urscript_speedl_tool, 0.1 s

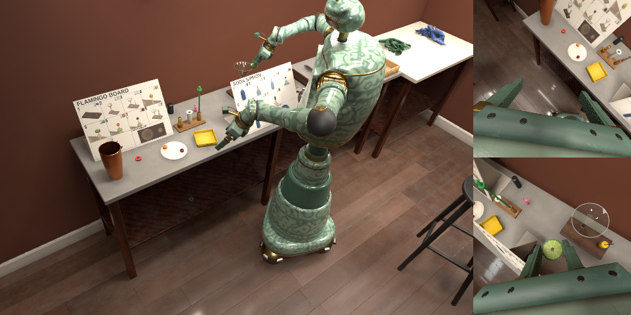R 160 1003 1777, -51 86 8, 13 -2 99, 39. L 11 963 1105, -53 83 18, 33 0 95, 110. Base. Camera 1289, 4 69 72, 100 -6 0

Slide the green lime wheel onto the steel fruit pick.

speedl(in_tool([-0.085, 0.198, 0.092, -0.15, -0.01, 0.25]), a=5) # right
rq_move(255) # right
speedl(in_tool([0.000, 0.000, 0.000, 0.00, 0.00, 0.00]), a=5) # left
rq_move(0) # left
set_base([0.000, 0.000, 0.00])
